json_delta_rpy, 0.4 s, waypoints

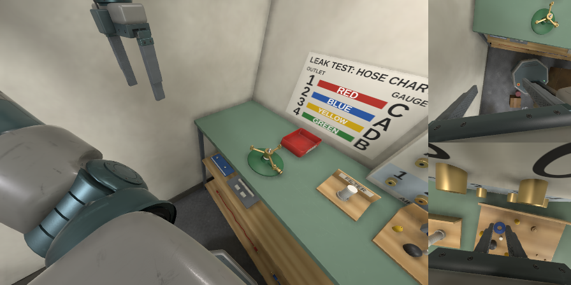R 575 -346 49, 0 0 -100, -30 -95 0, 34. L 289 448 327, 0 0 -100, 0 -100 0, 128. Base. Camera 116 53 494, 55 46 -70, 64 -77 0

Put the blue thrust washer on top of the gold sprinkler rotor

{"right": {"position": {"x": -0.1, "y": 1.3, "z": 29.1}, "rotation": {"roll": 0.0, "pitch": 0.2, "yaw": 0.0}, "grip": 0.00}, "left": {"position": {"x": -0.2, "y": -0.1, "z": 0.1}, "rotation": {"roll": 0.0, "pitch": -0.1, "yaw": 0.0}}}
